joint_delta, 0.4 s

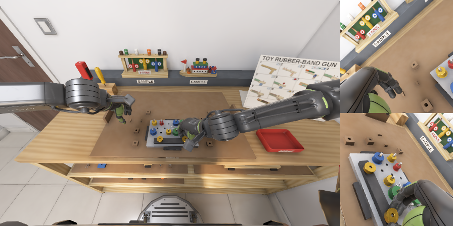R joints 111 40 -121 137 48 -53 79, 370 -70 53, 2 0 -100, 82 57 2, 19, tips 12 30 124, 24 66 125, 6 62 125, -10 43 56, -22 42 50. L joints 122 57 -117 131 -113 68 -103, 430 192 127, 0 1 -100, -100 6 0, 34, tips 16 -22 124, 24 -71 125, 6 -71 125, -10 -40 66, -21 -39 59. Torso joints 362. Base. Head 0 46. Camera 103 0 492, 69 0 -72, 0 -100 0

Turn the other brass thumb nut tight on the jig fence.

R533512466480549596374515t501492500i500508500m501509500r500498504l500499503 L501500501500502501499499t500500500i500500500m500500500l499500500 T499 B500500500
